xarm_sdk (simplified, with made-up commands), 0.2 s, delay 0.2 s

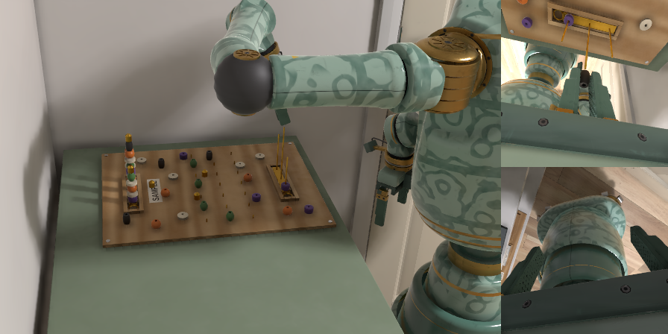R 228 -60 715, 0 0 -100, 0 -100 0, 110. L 390 189 1001, -24 -25 -94, 73 -69 0, 13. Base. Camera -252 1215 1583, 49 -71 -50, -81 -59 3
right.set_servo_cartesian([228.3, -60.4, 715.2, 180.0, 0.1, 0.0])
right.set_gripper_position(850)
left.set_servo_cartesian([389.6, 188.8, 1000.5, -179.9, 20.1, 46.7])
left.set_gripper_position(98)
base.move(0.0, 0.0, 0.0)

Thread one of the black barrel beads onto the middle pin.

right.set_servo_cartesian([228.3, -60.5, 715.2, 180.0, 0.0, 0.0])
left.set_servo_cartesian([389.7, 187.9, 987.8, -179.9, 20.1, 46.7])
left.set_gripper_position(0)
